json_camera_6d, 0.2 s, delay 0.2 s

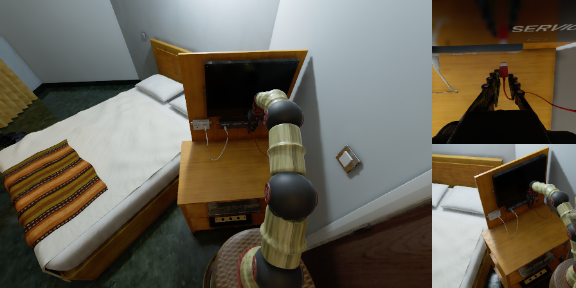R 242 -99 1117, -2 51 86, 100 -7 6, 20. Base. Camera 1741, 0 -66 -75
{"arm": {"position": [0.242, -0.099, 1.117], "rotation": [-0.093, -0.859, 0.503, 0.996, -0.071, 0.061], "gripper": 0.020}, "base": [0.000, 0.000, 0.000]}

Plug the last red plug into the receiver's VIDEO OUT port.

{"arm": {"position": [0.240, -0.106, 1.121], "rotation": [-0.093, -0.859, 0.504, 0.996, -0.071, 0.061], "gripper": 0.000}, "base": [0.000, 0.000, 0.000]}
